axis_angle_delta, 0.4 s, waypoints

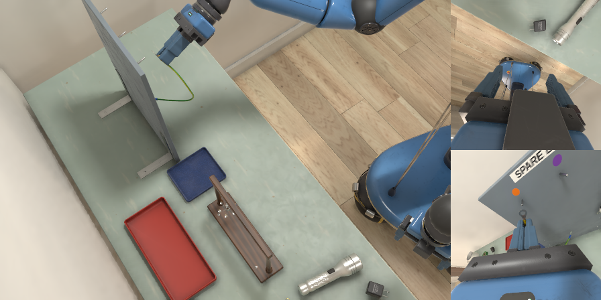R 566 -683 369, 90 -20 -39, -36 -85 -39, 5. L 532 -4 182, 0 0 -100, 0 -100 0, 94. Base. Camera 969 -59 1338, -28 -34 -90, -63 77 -9

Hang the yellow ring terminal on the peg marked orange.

right position: 1.0 -0.4 0.2; gripper: 0.0
left position: 0.0 0.0 0.0
base: 0.0 0.0 0.0
